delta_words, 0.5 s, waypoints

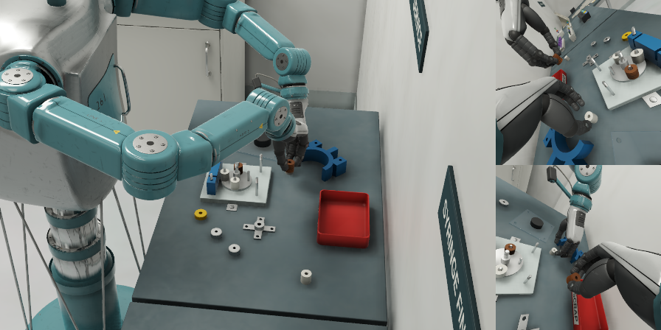R 91 934 1236, 0 100 1, 63 0 78, 14, tips 15 33 124, 23 61 125, 7 62 125. L 104 1013 1364, 0 100 0, -14 0 99, 31, tips 15 -24 124, 23 -70 125, 7 -70 125. Base. Camera 1062, 0 61 80, 100 0 0

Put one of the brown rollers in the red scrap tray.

R right 104 down 8 near 86 cw 25 close 14t501514496i499492498m499492497 L right 0t500500500i500500500m500500501 B500500500
